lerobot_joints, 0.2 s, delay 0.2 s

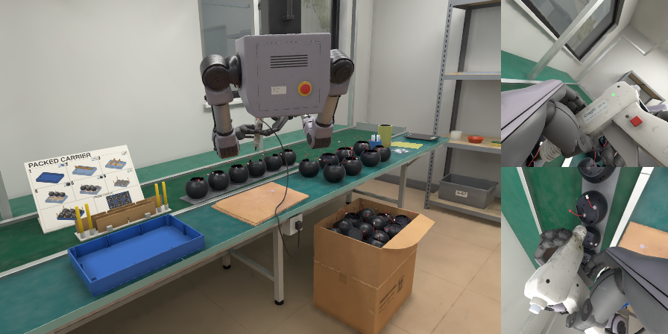R joints 24 1 100 72 -108 121, 515 -41 317, -8 98 19, -2 19 -98, 73, tips 15 3 125, 25 91 125, 5 91 126, -15 91 122, -37 90 109. L joints 24 -7 80 75 -68 8, 577 -40 266, -25 -96 -11, -96 26 -8, 38, tips 15 -18 125, 23 -71 126, 5 -71 126, -12 -66 122, -32 -65 108. Torso joints 540. Base. Camera -1144 341 605, 94 -18 -29, -20 -98 -4
{"right_j1.pos": 24.4, "right_j2.pos": 1.2, "right_j3.pos": 99.7, "right_j4.pos": 71.7, "right_j5.pos": -107.5, "right_j6.pos": 120.6, "right_grip.pos": 76, "right_thumb_x.pos": 15.0, "right_thumb_y.pos": 2.7, "right_thumb_z.pos": 124.6, "right_index_x.pos": 24.5, "right_index_y.pos": 90.7, "right_index_z.pos": 125.3, "right_middle_x.pos": 5.0, "right_middle_y.pos": 91.2, "right_middle_z.pos": 125.7, "right_ring_x.pos": -14.7, "right_ring_y.pos": 91.2, "right_ring_z.pos": 122.2, "right_little_x.pos": -37.1, "right_little_y.pos": 90.0, "right_little_z.pos": 108.7, "left_j1.pos": 23.5, "left_j2.pos": -7.2, "left_j3.pos": 80.0, "left_j4.pos": 74.9, "left_j5.pos": -67.8, "left_j6.pos": 8.3, "left_grip.pos": 40, "left_thumb_x.pos": 15.4, "left_thumb_y.pos": -17.6, "left_thumb_z.pos": 124.6, "left_index_x.pos": 22.7, "left_index_y.pos": -71.3, "left_index_z.pos": 125.5, "left_middle_x.pos": 5.0, "left_middle_y.pos": -70.9, "left_middle_z.pos": 125.9, "left_ring_x.pos": -12.5, "left_ring_y.pos": -66.4, "left_ring_z.pos": 122.0, "left_little_x.pos": -31.8, "left_little_y.pos": -65.0, "left_little_z.pos": 108.4, "t1.pos": 539.9, "forward.pos": 0.0, "left.pos": 0.0, "turn_left.pos": 0.0}

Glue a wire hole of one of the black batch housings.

{"right_j1.pos": 24.2, "right_j2.pos": 0.9, "right_j3.pos": 99.9, "right_j4.pos": 71.6, "right_j5.pos": -107.5, "right_j6.pos": 120.7, "right_grip.pos": 76, "right_thumb_x.pos": 15.1, "right_thumb_y.pos": 2.2, "right_thumb_z.pos": 124.5, "right_index_x.pos": 24.4, "right_index_y.pos": 90.9, "right_index_z.pos": 125.3, "right_middle_x.pos": 5.0, "right_middle_y.pos": 91.5, "right_middle_z.pos": 125.8, "right_ring_x.pos": -14.9, "right_ring_y.pos": 90.9, "right_ring_z.pos": 122.2, "right_little_x.pos": -37.2, "right_little_y.pos": 89.9, "right_little_z.pos": 108.9, "left_j1.pos": 23.3, "left_j2.pos": -7.1, "left_j3.pos": 80.3, "left_j4.pos": 74.8, "left_j5.pos": -67.9, "left_j6.pos": 8.6, "left_grip.pos": 25, "left_thumb_x.pos": 21.3, "left_thumb_y.pos": -58.7, "left_thumb_z.pos": 110.6, "left_index_x.pos": 21.6, "left_index_y.pos": -48.4, "left_index_z.pos": 118.2, "left_middle_x.pos": 5.0, "left_middle_y.pos": -59.7, "left_middle_z.pos": 122.5, "left_ring_x.pos": -14.5, "left_ring_y.pos": -62.1, "left_ring_z.pos": 120.7, "left_little_x.pos": -34.7, "left_little_y.pos": -63.2, "left_little_z.pos": 108.4, "t1.pos": 540.0, "forward.pos": -44.6, "left.pos": 77.6, "turn_left.pos": -0.1}
